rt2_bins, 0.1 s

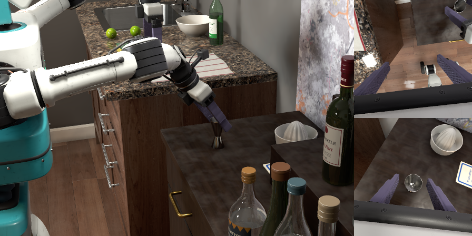R 611 91 80, 54 15 -83, 26 -96 0, 75. L 467 284 237, 0 0 -100, 0 -100 0, 128. Camera 171 -1310 745, 20 89 -41, 97 -24 -4

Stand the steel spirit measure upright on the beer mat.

0 128 128 128 128 128 128 186 128 128 128 128 128 128 0
